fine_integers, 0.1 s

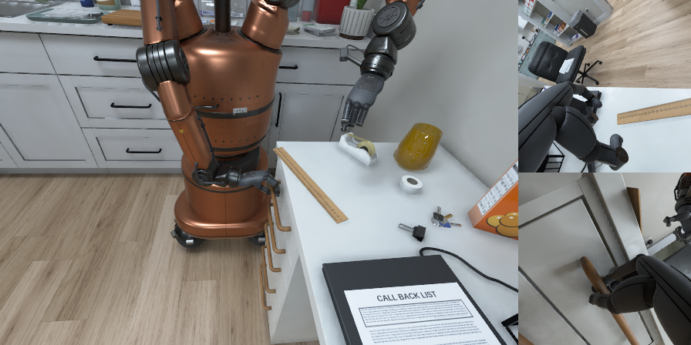R 374 158 638, 25 69 -68, 1 70 71, 1, tips 12 33 105, 18 46 106, 3 46 106, -11 52 102. L 436 287 906, 0 0 -100, -81 58 0, 30, tips 13 -10 91, 13 -69 91, 5 -37 62, -9 -34 56. Camera 912 29 1179, -76 11 -65, 8 99 7
37374,15752,63842,1501,26809,11165,61,1249,3264,10501,1789,4587,10569,337,4584,10599,-1063,5194,10227,43630,28736,90593,-14392,27896,0,2997,1319,-1028,9065,1282,-6885,9104,526,-3685,6237,-876,-3418,5580

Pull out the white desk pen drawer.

37356,15411,63904,1508,26800,11183,15,1455,4762,9801,1689,3537,10119,387,3682,10254,-1063,4894,10127,42990,26458,88334,-12030,28998,-17,2995,1325,-988,9062,1336,-6833,9104,527,-3686,6249,-874,-3418,5590
